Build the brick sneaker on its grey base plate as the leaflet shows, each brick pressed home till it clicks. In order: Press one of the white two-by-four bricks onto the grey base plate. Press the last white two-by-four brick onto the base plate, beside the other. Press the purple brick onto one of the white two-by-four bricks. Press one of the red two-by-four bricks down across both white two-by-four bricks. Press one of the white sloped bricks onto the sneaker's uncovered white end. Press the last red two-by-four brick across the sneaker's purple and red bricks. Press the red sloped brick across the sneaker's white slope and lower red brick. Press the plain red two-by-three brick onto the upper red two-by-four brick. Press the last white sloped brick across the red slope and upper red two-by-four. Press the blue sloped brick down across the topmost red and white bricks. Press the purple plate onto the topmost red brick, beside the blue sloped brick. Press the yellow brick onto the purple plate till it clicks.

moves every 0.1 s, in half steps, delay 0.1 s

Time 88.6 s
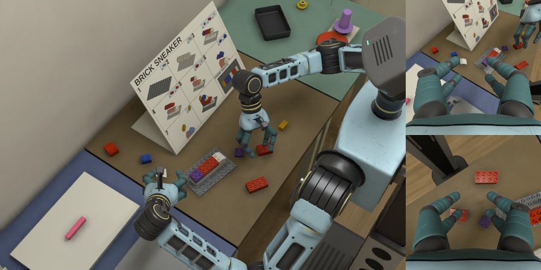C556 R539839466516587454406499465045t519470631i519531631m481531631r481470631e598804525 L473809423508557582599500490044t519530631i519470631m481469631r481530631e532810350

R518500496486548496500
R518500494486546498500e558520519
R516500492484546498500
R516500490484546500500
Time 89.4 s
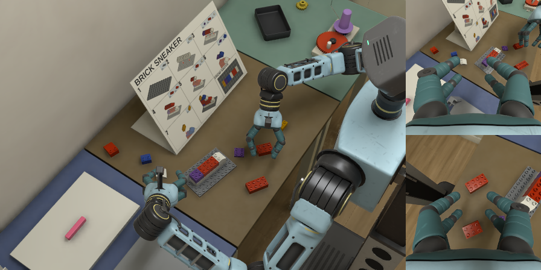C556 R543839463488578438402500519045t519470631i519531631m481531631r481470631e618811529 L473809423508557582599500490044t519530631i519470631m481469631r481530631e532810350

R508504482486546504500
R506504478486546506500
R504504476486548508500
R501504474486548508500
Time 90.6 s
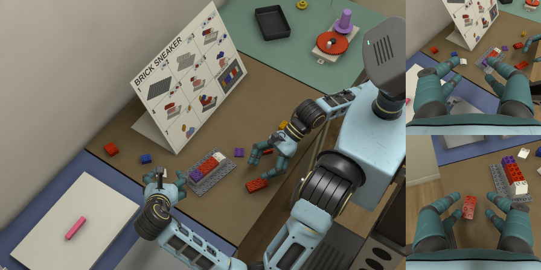C556 R539842449433561457446500584044t519470631i519531631m481531631r481470631e640827510 L473809423508557582600500490044t519530631i519470631m481469631r481530631e532810350

R485506470498526506500
R494502484
hold
hold
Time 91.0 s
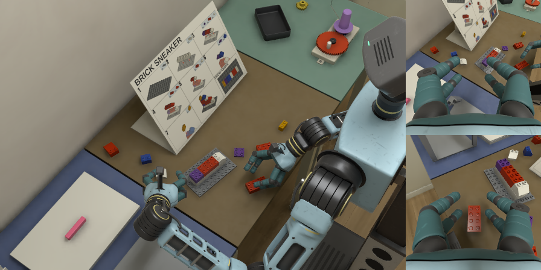C556 R536843443424557468461500592044t519470631i519531631m481531631r481470631e643830496 L473809423508557582600500490044t519530631i519470631m481469631r481530631e532810350

R502500500
hold
hold
R504522504
R506542508t500505500i500495500m500495500r500504500
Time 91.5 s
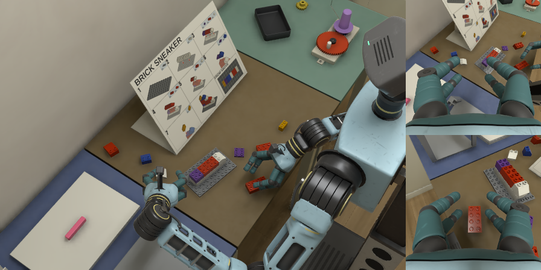C556 R536844443424557469462500592044t519470631i519531631m481531631r481470631e643831496 L473809423508557582600500490044t519530631i519470631m481469631r481530631e532810351

R508556508
R506552506t500505500i500495500r500504500
R504536502t500505500i500495500m500495500r500504500
Rt500505500i500495500m500495500r500504500
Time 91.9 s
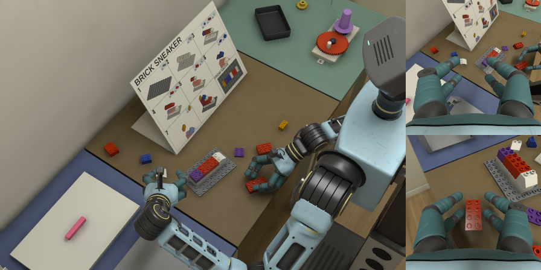C556 R536852444424557469462500592035t519475631i519526631m481526631r481474631e645830496 L473809423508557582600500490044t519530631i519470631m481469631r481530631e532810351

Rt500505500i500495500m500495500r500504500
Rt500506500i500495500m500495500r500504500
Rt500505500i500495500m500500501r500501500
Rt500505500i500495500m500501500r500499500
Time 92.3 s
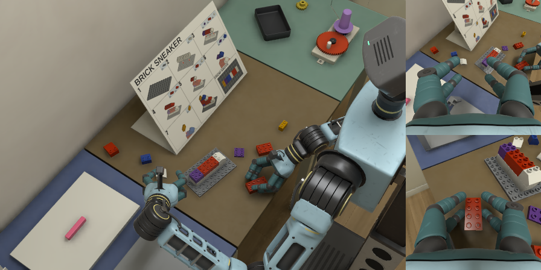C556 R536853444424557469462500592023t519482631i519521631m481522631r481477631e646830496 L473809423508557582600500490044t519530631i519470631m481469631r481530631e532810351

Rt500506500i500495500
Rt500505500i500495500
Rt500506500i500495500
Rt500506500i500495500
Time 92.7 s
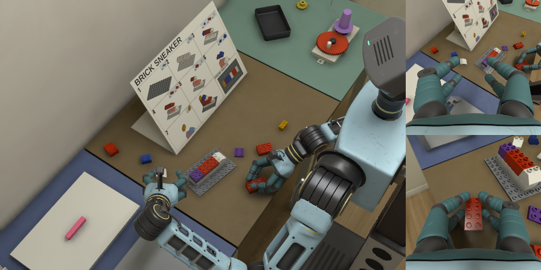C556 R536853444424557469462500592011t519488631i519515631m481523631r481476631e646830496 L473809423508557582600500490044t519530631i519470631m481469631r481530631e532810351

Rt500506500i500495500
Rt500505500i500495500
Ri500495500
Rt500502500i500495500
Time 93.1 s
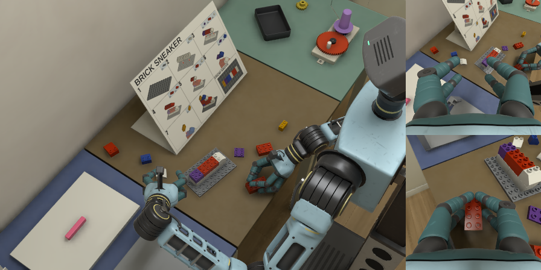C556 R536853444424557469462500592000t519495631i519509631m481523631r481476631e646830496 L473809423508557582600500490044t519530631i519470631m481469631r481530631e532810351

Rt500503498i500496498m500496499r500504499
R504496502t500511494i500484492m500483495r500517495
R504478502t500501499i500496499m500495500r500504500e492498508
R502458500t500502499i500495498m500497499
R502444500t500503499i500494498m500496499r500503499
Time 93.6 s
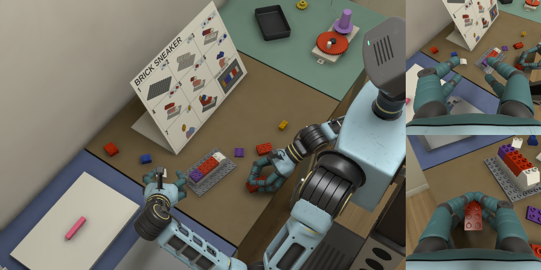C556 R536852444424557469462500592000t519495631i519508631m481522631r481477631e646830497 L473809423508557582600500490044t519530631i519470631m481469631r481530631e532810351

R502442500
R502458500i500495498
R502476500t500503499m500496499
hold
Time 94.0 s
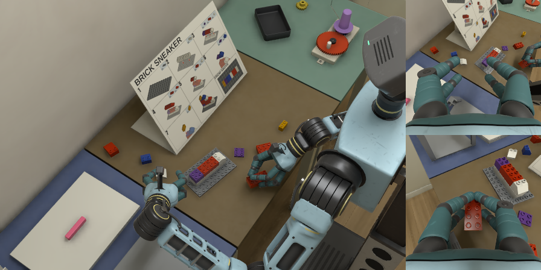C556 R536844444424557469462500592000t519495631i519508631m481522631r481477631e644830497 L473809423508557582600500490044t519530631i519470631m481469631r481530631e532810351

hold
hold
hold
R488480504500494500500
R470460507500490500500
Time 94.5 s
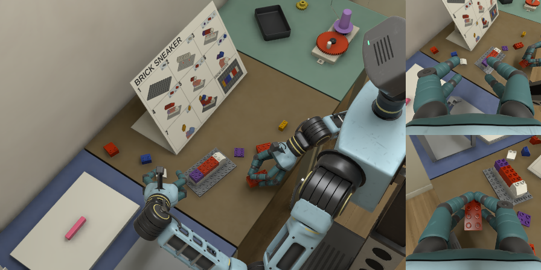C556 R536843444424557468462500592000t519495631i519508631m481522631r481477631e643830497 L473809423508557582600500490044t519530631i519470631m481469631r481530631e532810351

R442448513500484498500i500496498
R418450516500480498500t500502499
R402458520502478498500
R392466522502476500500e379470533
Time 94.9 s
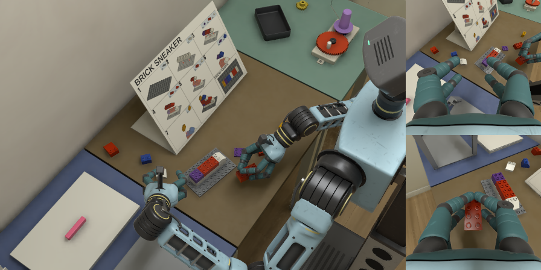C556 R526836446428558462454500589000t519495631i519508631m481522631r481477631e632830500 L473809423508557582600500490044t519530631i519470631m481469631r481530631e532810351

R388474522500478500500e383462528
R386482524500478500500i500496498
R390492522500478498500
R398502522500478500500
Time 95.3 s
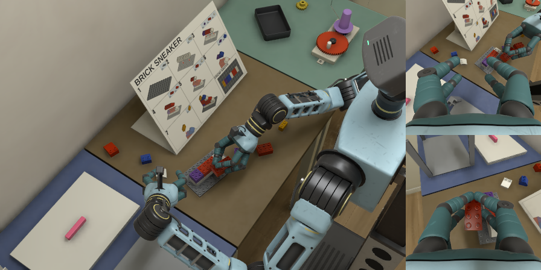C556 R508832449434559453442500582000t519495631i519508631m481522631r481477631e613825504 L473809423508557582600500490044t519530631i519470631m481469631r481530631e532810350

R418512518500482500500
R442518513500486500500
R468514509
hold
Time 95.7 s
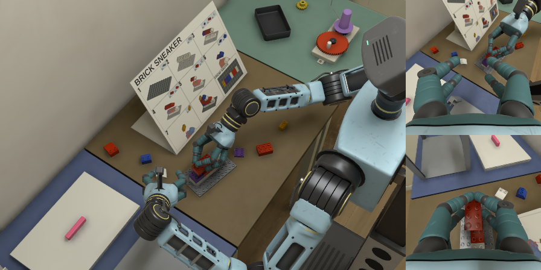C556 R494834452440560447434501575000t519495631i519508631m481522631r481477631e600818505 L473809423508557582600500490044t519530631i519470631m481469631r481530631e532810350

R498504502
hold
hold
hold
R502510502500498502500
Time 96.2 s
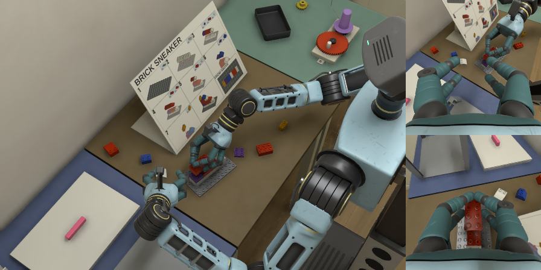C556 R493835452440560446434501575000t519495631i519508631m481522631r481477631e598817504 L473809423508557582600500490044t519530631i519470631m481469631r481530631e532810350

R502522502500498504500
R502530502
R504530500500500504500
R504520500t500501498i500497498
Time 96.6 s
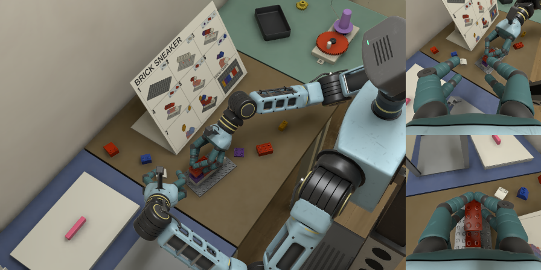C556 R493839452440559446433500574000t519495631i519508631m481522631r481477631e599818504 L473809423508557582600500490044t519530631i519470631m481469631r481530631e532810350

hold
hold
R502500500
Rt500502500i500497499
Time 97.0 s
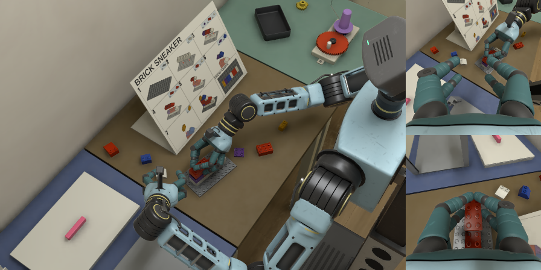C556 R493841452439558446433499574000t519494630i519508630m481522631r481477631e600818504 L473809423508557582600500490044t519530631i519470631m481469631r481530631e532810350

hold
hold
hold
Rt500502499
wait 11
R502498500498500500500
R502498500496500500500
hold
R504500500
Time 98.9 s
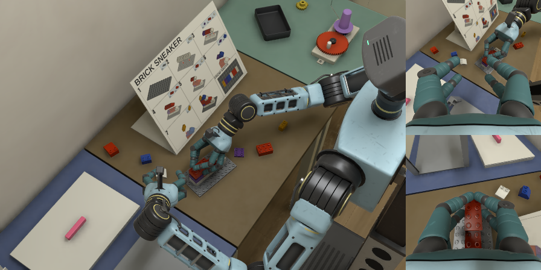C556 R493841452439558446433500574000t519495630i519508630m481522631r481477631e600818503 L473809423508557582600500490044t519530631i519470631m481469631r481530631e532810350

R504500500498500500500
R504502500
hold
R502502500
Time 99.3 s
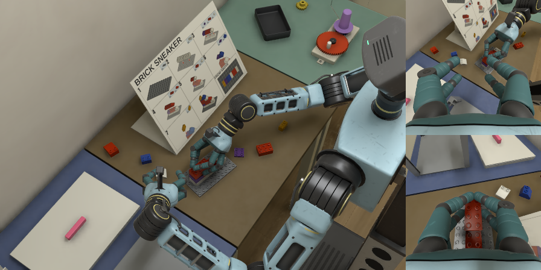C556 R493841452439557445433500574000t519495630i519508630m481522631r481477631e600819503 L473809423508557582600500490044t519530631i519470631m481469631r481530631e532810350

R502502500
R502502500
Ri500496498
hold
hold
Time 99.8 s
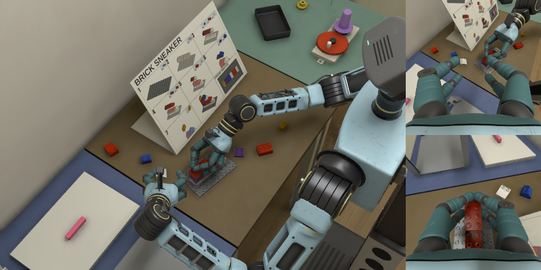C556 R493841452439557445433501574000t519495630i519508630m481522631r481477631e600819503 L473809423508557582600500490044t519530631i519470631m481469631r481530631e532810350

R504496500i500496499
R504494500
R504492500
R504492502
hold
R502498502
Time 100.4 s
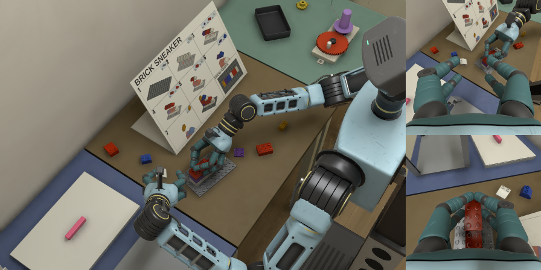C556 R493841452439557445433501574000t519495630i519508631m481522631r481477631e600819503 L473809423508557582600500490044t519530631i519470631m481469631r481530631e532810350

hold
R502500500
hold
R504502500
hold
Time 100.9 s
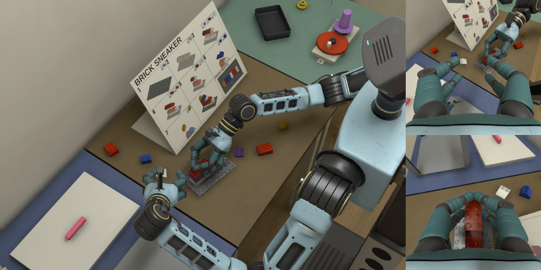C556 R493841452439557445433501574000t519494630i519508631m481522631r481477631e600819503 L473809423508557582600500490044t519530631i519470631m481469631r481530631e532810350

R504502500
R502502500
R502502500
hold
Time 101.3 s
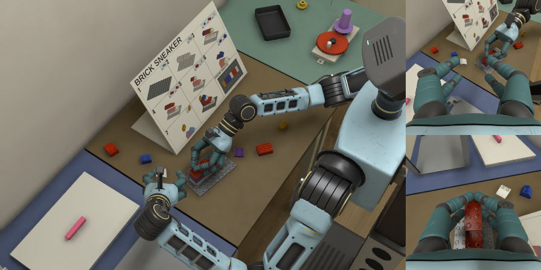C556 R493841452439557445433501574000t519494630i519508631m481522631r481477631e600819503 L473809423508557582600500490044t519530631i519470631m481469631r481530631e532810350

Ri500497498
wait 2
Rt500501500
Rt500493501i500505501m500499500r500501500
Rt500482501i500516501m500503500r500498500
Rt500480500i500521501m500505500r500496500
Rt500483500m500506500
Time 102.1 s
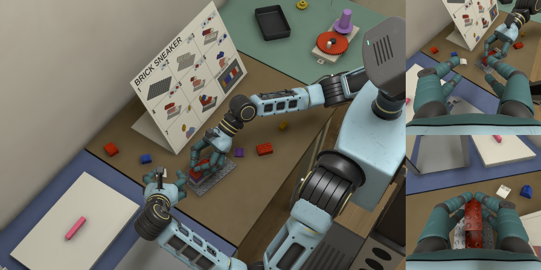C556 R493841452439557445433501574007t519488631i519512631m481522631r481476631e600819503 L473809423508557582600500490044t519530631i519470631m481469631r481530631e532810350

Ri500510500m500504500
Ri500503500m500502500
Rt500499500
R504496502
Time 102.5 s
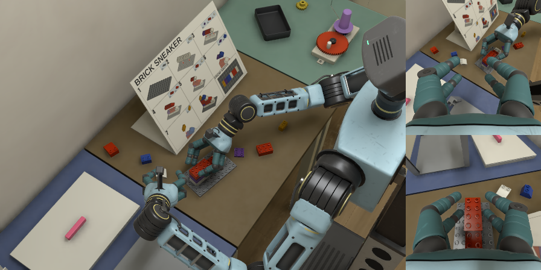C556 R493842452439557445433501574040t519472631i519528631m481527631r481473631e600819503 L473809423508557582600500490044t519530631i519470631m481469631r481530631e532810350

R504484500t500501500
R504472502t500508500i500491500m500492500r500507501
R504466502t500512500i500487500m500488500r500511501
R504468504t500512500i500487500m500488500r500511500
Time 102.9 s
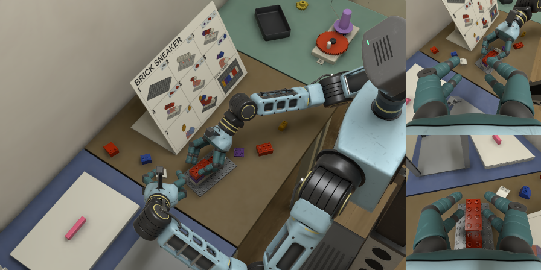C556 R493839452439557445433501574033t519475631i519525631m481524631r481475631e600819503 L473809423508557582600500490044t519530631i519470631m481469631r481530631e532810350

R506476504t500505499i500493498m500493498r500507498
Rt500502500i500498500m500499500r500502500
Rt500505498i500492497m500493497r500508497
Rt500513495i500482492m500482493r500518493
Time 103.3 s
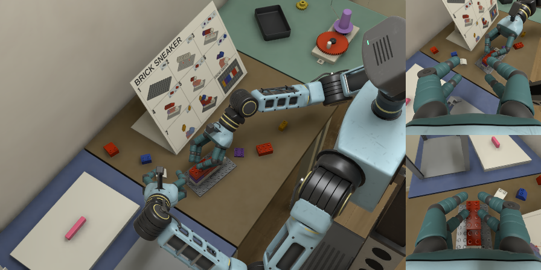C556 R494836453439557445433501574016t519484631i519515631m481516630r481484631e600818504 L473809423508557582600500490044t519530631i519470631m481469631r481530631e532810350

Rt500501500i500499500m500500501r500501500
Rt500504499i500494498m500494498r500506498
Rt500495503i500506504m500505503r500495503
Rt500504499i500494498m500493498r500506498
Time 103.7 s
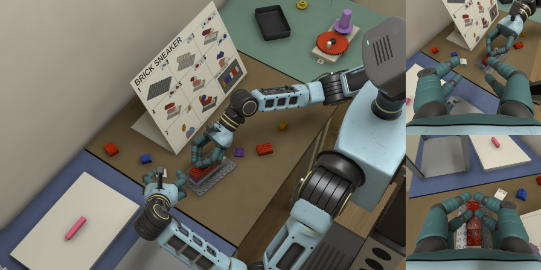C556 R494836453439557445433501574001t519490629i519507628m481509629r481492628e600818504 L473809423508557582600500490044t519530631i519470631m481469631r481530631e532810350

R504500500t500498501i500503502m500503502r500497502
R504504500t500506498i500491497m500491497r500508497
R504510500t500501501i500501502m500500502r500500502
R502514502t500501502i500500502r500500502
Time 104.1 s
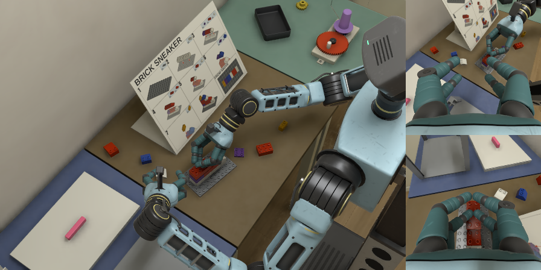C556 R494836452439557445433501574000t519491629i519505629m481506629r481493629e600818504 L473809423508557582600500490044t519530631i519470631m481469631r481530631e532810350

R502516500t500501502i500500502m500499502r500500502
R502516500t500503501i500498501m500497501r500503501
R502520500t500505500
R502522500t500510495i500487494m500488494r500512494
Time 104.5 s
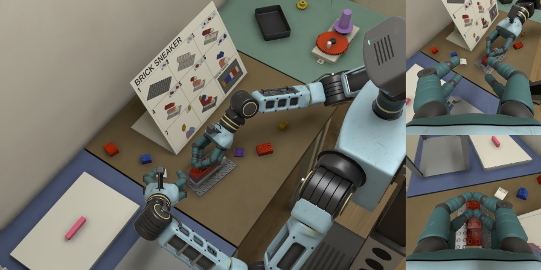C556 R494837453439557445433500574000t519492632i519506631m481506631r481493631e600818504 L473809423508557582600500490044t519530631i519470631m481469631r481530631e532810350

R500522500t500518490i500475485m500475485r500525485
R502522500t500511495i500483492m500484492r500516492
Rt500503499i500494498m500495498r500505498
Rt500502499i500495498r500504499
Rt500502499i500495498m500496499
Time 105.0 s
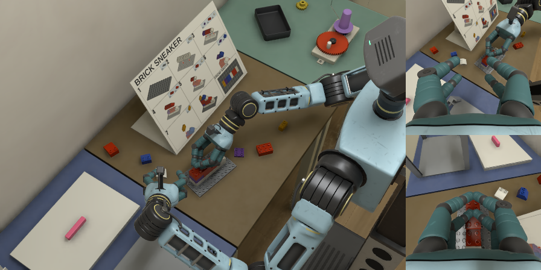C556 R494838452438556445433500574000t519494631i519506631m481506630r481494630e600818504 L473809423508557582600500490044t519530631i519470631m481469631r481530631e532810351

Ri500495497
hold
Rr500503498
Ri500496498r500503499
R502514500t500501499i500497498m500497499r500502499 L496494506500498500500
R504498500t500493500i500506500m500507501r500494501 L481482524500486500500
R502478500502500498500t500481500i500519500m500520501r500481501 L461472547500474500500
R502456500t500480500i500525501m500526501r500474501 L441474571500466500500
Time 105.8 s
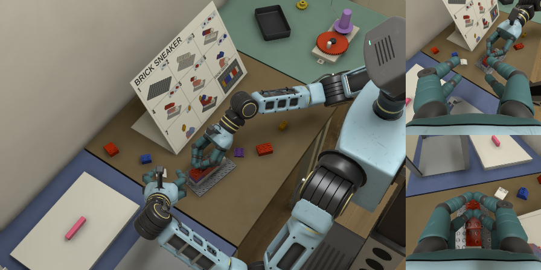C556 R494838452439557445433500574000t519492631i519507631m481506630r481493630e600818504 L472808424507557582600500492044t519530631i519470631m481469631r481530631e531810351

R502438500t500481500m500524501r500477501 L428484588500462500500e453492545
R504440498502500500500t500490500i500512500m500513500r500487500 L420498598500462502500e451496559
R504454498m500505500r500496500 L416512602500462502500e453498569
R502472500m500501500 L416522602500464502500e458500575
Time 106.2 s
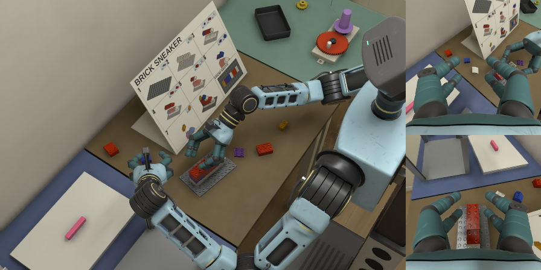C556 R494830452439558446433500575043t519470631i519530632m481531632r481469631e598817505 L460806437491558581599499511044t519530631i519470631m481469631r481530631e524808357

Rm500499500 L416530602500466502500e462500583
Ri500499500 L418538600500466502500e468502589
Rt500501500r500501500 L420546598500466504500
R504498500 L422556596500466504500
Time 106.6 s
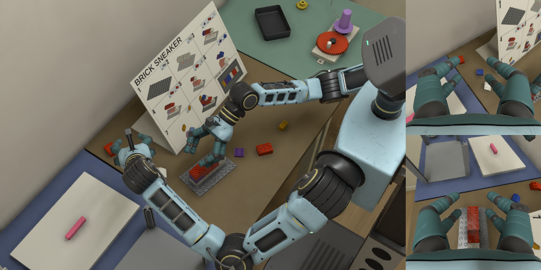C556 R493827452439558446433499575046t519469631i519531631m481531632r481469631e597816505 L446810453476558578595499530044t519530631i519469631m481469631r481530631e517808370

L426564592500468504500
L430576585500468502500
L438586579500470502500
L447600569500472502500
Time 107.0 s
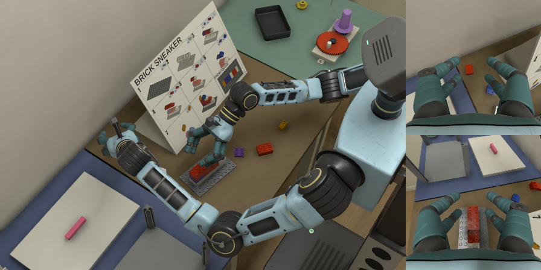C556 R494827452439558446433499575045t519470631i519530631m481531632r481469631e597816505 L432821468462558572589499546044t519530631i519469631m481470631r481530631e513807385

L459604555500474502500e506494586
L473598539500480502500
L487582526498484502500
L496552514
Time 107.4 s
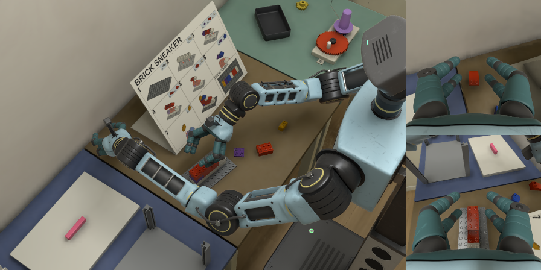C556 R493827452439558446433500575045t519470631i519530631m481531632r481469631e597816505 L423837478453557567581499558044t519530631i519469631m481470631r481530631e513806398

hold
hold
hold
hold
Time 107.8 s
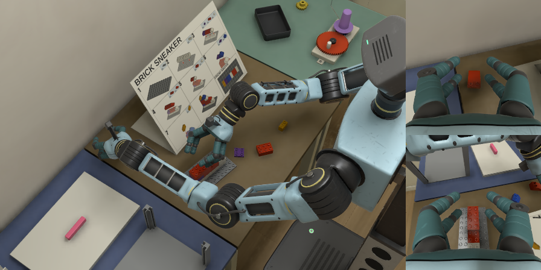C556 R494827452439558446433500575045t519470631i519530631m481531632r481469631e597816505 L422843479449558564579500562044t519530631i519469631m481470631r481530631e514806401

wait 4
L504496500
hold
hold
hold
L504520504502502500500
L504542506502504500500t500495500i500505500m500505500r500495500
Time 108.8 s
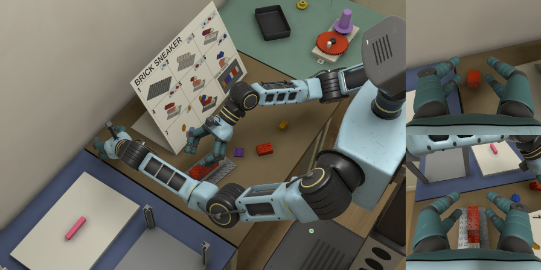C556 R494827452439558446433500574045t519470631i519530631m481531632r481469631e597816505 L422843479449558564579500562044t519530631i519469631m481470631r481530631e514806401

L504554506
L504550504t500495500i500505500m500505500r500495500
L506534502t500495500i500506500m500506500r500494500
Lt500495500i500506500m500506500r500494500
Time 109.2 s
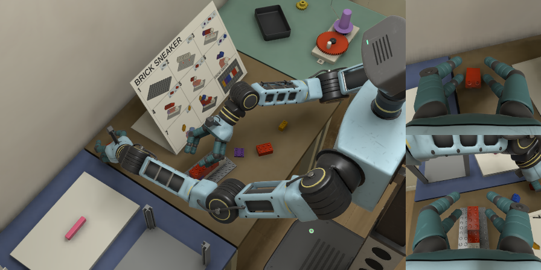C556 R493827452439558446433500575045t519470631i519530631m481531632r481469631e597816505 L422851480451557566580499560036t519526631i519473631m481473631r481526631e514804405

L504504500t500495500i500506500m500506500r500494500
Lt500495500i500506500m500502500r500494500
Lt500495500i500506500m500500499r500499500
Lt500495500i500506500
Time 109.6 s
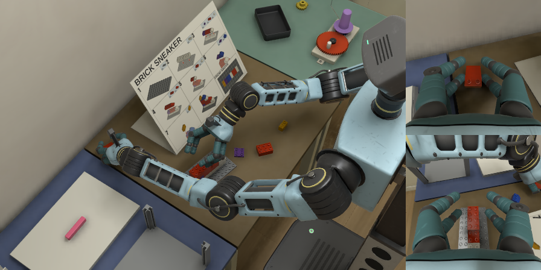C556 R494827452439558446433499574045t519470631i519530631m481531632r481469631e597816505 L422853480451557566580500560024t519520631i519480631m481477632r481522632e514804406

Lt500495500i500506500r500500499
Lt500495500i500506500
Lt500495500i500506500m500500501
Lt500495500i500506500m500499500
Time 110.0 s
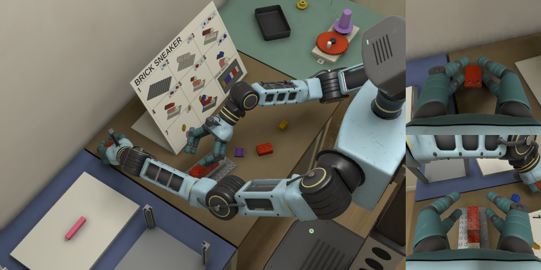C556 R494827452439558446433500574045t519470631i519530631m481531632r481469631e597816505 L422853480451557565580500560011t519514631i519486631m481476631r481523631e514804406

Lt500494500i500506500
Lt500494500i500506500
Lt500498500i500502500m500501500r500499500
Lt500495497i500510495m500512497r500489497
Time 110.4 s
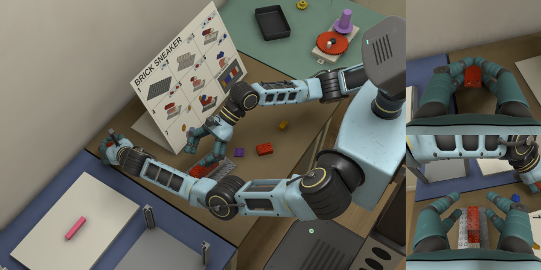C556 R494827452439558446433500574045t519470631i519530631m481531632r481469631e597816505 L422854480451557565580500560000t519507631i519493632m481476631r481523631e514804406

Lt500493495i500513492m500516495r500485495
L504492500t500491495i500515492m500517495r500483495
L504476500t500498499i500504498m500505499r500495499
L504456500t500499500i500502499m500504499r500496499
L506440500t500500499i500501499m500504499
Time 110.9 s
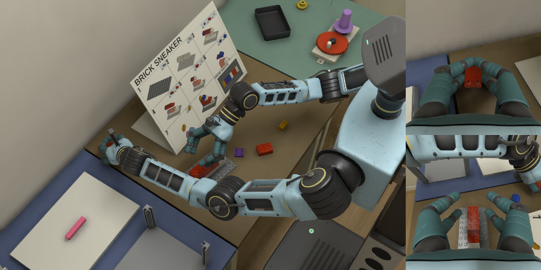C556 R494827452439558446433500574045t519470631i519530631m481531632r481469631e597816505 L422853480451557565580500560000t519506630i519495630m481478631r481521631e514804406

L504438498
L504454498t500499499
hold
hold
